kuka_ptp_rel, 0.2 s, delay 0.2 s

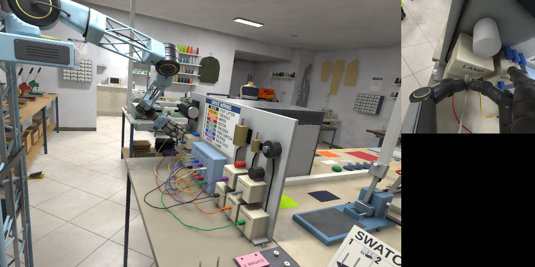R joints -7 99 53 87 38 -86 14, 726 387 173, 74 -26 -63, 2 -91 41, 4, tips 0 -16 160, 30 94 177, 0 11 162, -30 95 177. Torso joints 951. Base. Camera 230 -982 565, 43 87 -24, 90 -41 11

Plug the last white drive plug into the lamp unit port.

PTP_REL {A1 -0.01, A2 -0.01, A3 0.01, A4 0.06, A5 -0.01, A6 -0.07, A7 0.04}
GRIP(8.9)
SET_thumb({thumb_x 0.0, thumb_y -2.8, thumb_z 0.0})
SET_middle({middle_x 0.0, middle_y 2.2, middle_z 0.1})
